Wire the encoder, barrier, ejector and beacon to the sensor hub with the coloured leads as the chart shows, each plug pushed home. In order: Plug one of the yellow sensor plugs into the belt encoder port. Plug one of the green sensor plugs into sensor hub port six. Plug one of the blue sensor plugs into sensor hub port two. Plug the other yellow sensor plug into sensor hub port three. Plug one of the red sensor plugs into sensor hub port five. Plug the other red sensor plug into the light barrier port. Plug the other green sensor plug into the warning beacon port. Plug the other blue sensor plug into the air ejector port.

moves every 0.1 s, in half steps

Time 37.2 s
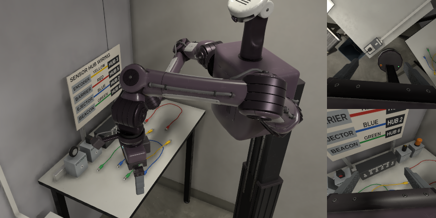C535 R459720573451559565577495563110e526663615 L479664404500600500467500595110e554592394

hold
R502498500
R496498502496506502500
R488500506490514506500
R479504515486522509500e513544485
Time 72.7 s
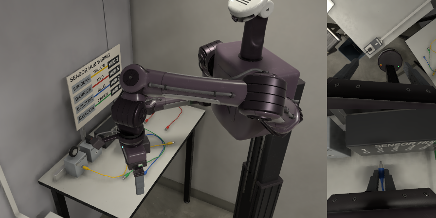C535 R443773578461590519544500590013e552707580 L479664404500600500467500595110e554591394

R484520509
R492512504
R500502502
hold
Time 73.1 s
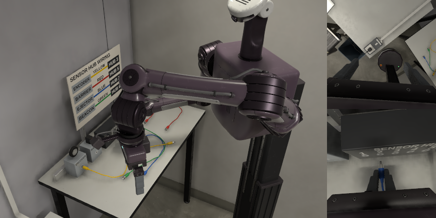C535 R440776579462590520546499589013e549707580 L479664404500600500467500595110e554591394

hold
R496496502
R490498506
R490498506
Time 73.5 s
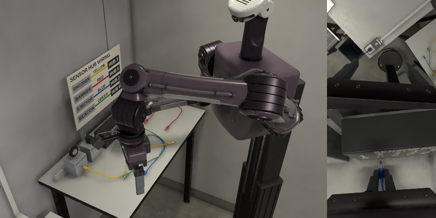C535 R439775580462590520546500589013e548707580 L479664404500600500467500595110e554591394

R492498504
R492498504
R490498504
R490498506
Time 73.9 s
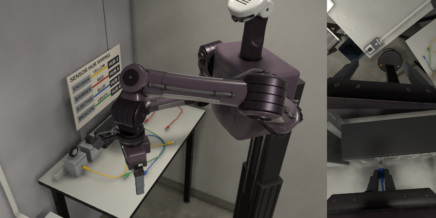C535 R437776581462590520546500589013e546707579 L479664404500600500467500595110e554591394

R490496506
R488496506498500502500
R486496507
R484496509
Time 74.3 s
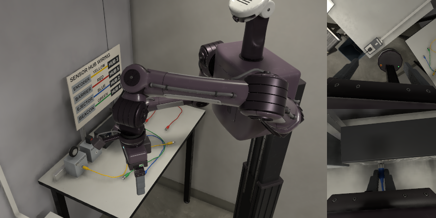C535 R435776582462591519546500589013e544707578 L480663404500600500467500595110e553591394

R482496509
hold
hold
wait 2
R486496509
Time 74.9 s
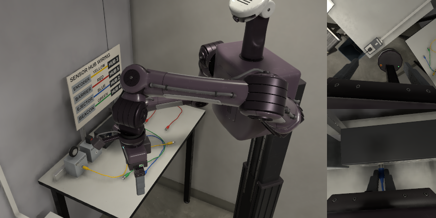C535 R435776582463591519546500589013e543707578 L480664404500600500467500595110e553592394

R482496509
hold
hold
hold
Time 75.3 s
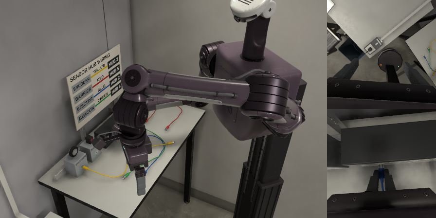C535 R435776582463591519545500589013e542707578 L480663403500600500467500595110e553592394

R492496504500500506517
R498496502
R500496500
hold
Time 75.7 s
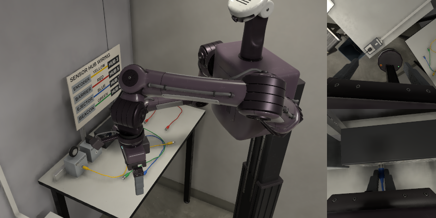C535 R435776582462590519545500589013e544707579 L479664404500600500467500595110e553592394

hold
hold
hold
hold
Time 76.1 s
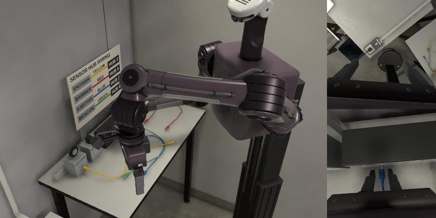C535 R434775582461590519545501589030e544707579 L479664404500600500467500595110e554591394

hold
hold
R510478498500502500500
R518458493500504500500
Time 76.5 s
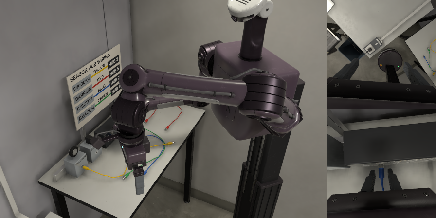C535 R435772582461590520546501589030e545707579 L479664404500600500467500595110e554591394

R526458493500516500500
R530470495500528498500
R534480495500534498500
R538484497500536498500
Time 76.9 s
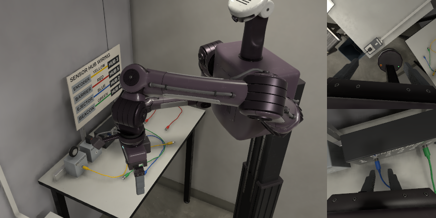C535 R442766581467590527564500577030e549708577 L479664404500600500467500595110e554591394

R540488498500538498500
R540490498498538498500
R542494498498536500500
R542494498500536500500
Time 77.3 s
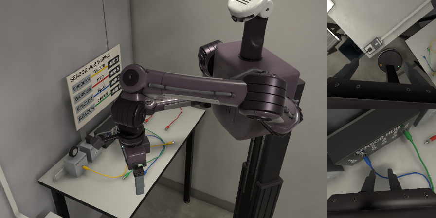C535 R451765580476591534583501556030e553708578 L479664404500600500467500595110e554591394

R542494498500536498500
R542496498498536498500
R542500498498536498500
R542498498500536500500
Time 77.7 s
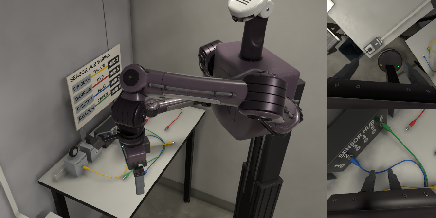C535 R459764580487592538595500531030e554707579 L479664404500600500467500595110e554591394

R542498500500536500500
R542500500498536500500
R542500498498536500500
R542500498498536498500
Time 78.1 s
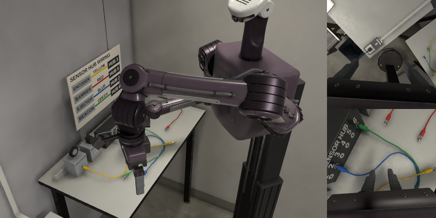C535 R468764580498592539600501504030e556706581 L479664404500600500467500595110e554591394

R542500500498536498500
R542500500498536500500
R542502498500536500500
R542502498500536500500
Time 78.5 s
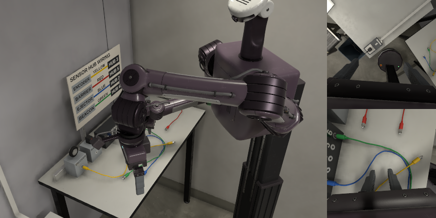C535 R476765579508592537598500479030e559706581 L479664404500600500467500595110e553591394

R542502500498536500500
R542504498498536500500e518504487
R542504498498536500500
R542504498500536500500
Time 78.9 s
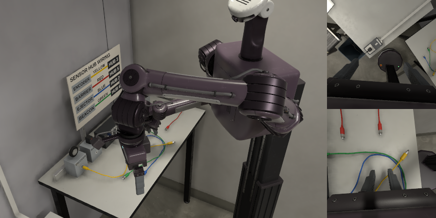C535 R485766579517593532588500453030e563706579 L479664404500600500467500595110e553592394

R542506498500536502500
R540508498498536502500
R542508500498536500500
R540508498500536500500
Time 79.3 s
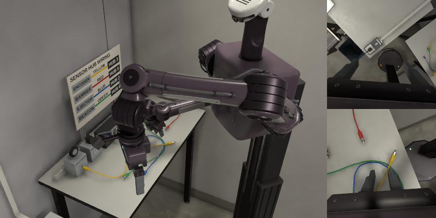C535 R495768579525593525570500428030e568706577 L479664404500600500467500595110e553592394

R540510498500536502500
R538512499498534502500
R534510499498530500500
R530508501500526500500
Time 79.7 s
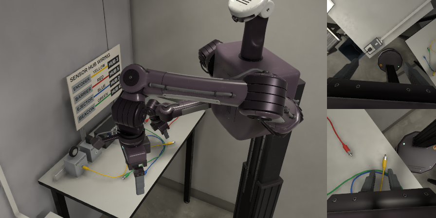C535 R501770579529594518552500415030e572707573 L479664404500600500467500595110e553592394

R524508501500522500500
R516504499500516502500
R510502500
R504500500500502500500
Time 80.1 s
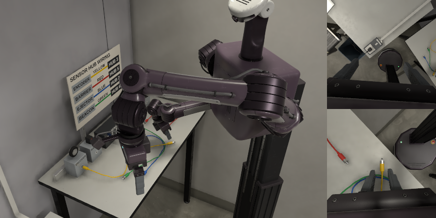C535 R505771579531594514541500409030e575706571 L479664404500600500467500595110e553592394

hold
hold
hold
hold
R512514506500504500500
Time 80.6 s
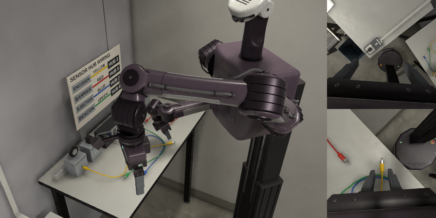C535 R505771579531594514541500409030e574707571 L479664404500600500467500595110e553592394

R518530509500508500500
R516538505500508500500
R508538502500508500500
R504534502
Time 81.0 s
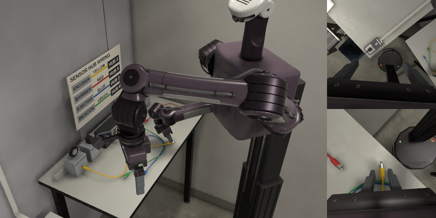C535 R508778580532594512536500407030e574708566 L479664404500600500467500595110e553592394

R502528502
R502522500
R502514500
R502506500
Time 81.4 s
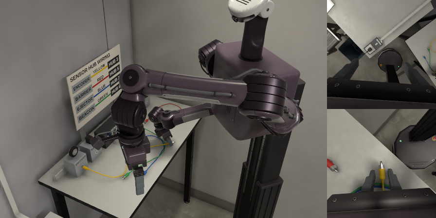C535 R508784580532594512535500406030e573709563 L479664404500600500467500595110e553592394

hold
hold
R502498500500500500470
hold
hold
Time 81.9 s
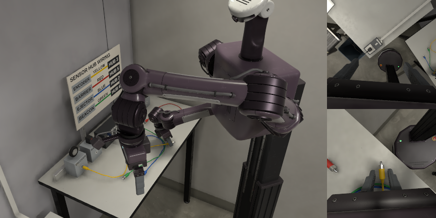C535 R508784580532594512535500406030e573709563 L479664404500600500467500595110e553592394

hold
hold
hold
hold
hold
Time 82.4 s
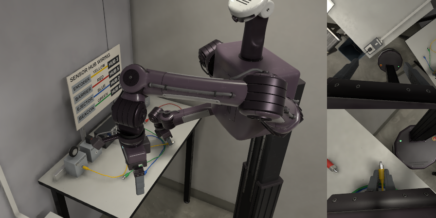C535 R508784580532594512535500406012e573709563 L479664404500600500467500595110e553592394

R498480500
R494460500500496502500
R494454502500482502500
R496458502500470500500
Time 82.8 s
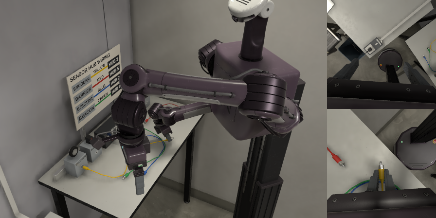C535 R506776580530594515543500410012e575708567 L479664404500600500467500595110e553592394

R494460502500466498500
R492460502500464500500
R490460500500462500500
R486460501500464500500
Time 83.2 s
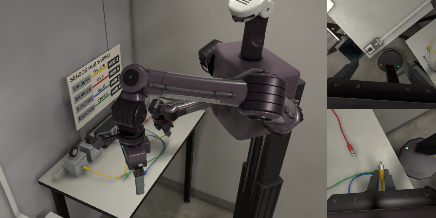C535 R504768580525594523567500425012e577704575 L479664404500600500467500595110e553592394

R482462503500464500500
R478464503500464500500
R474468501500464500500
R470474501500464500500
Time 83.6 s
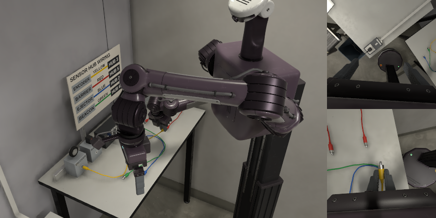C535 R498760580518594529585500447012e576702581 L479664404500600500467500595110e553592394

R466480501500462500500
R462484503500462500500
R462490503500464500500
R460494504500464500500
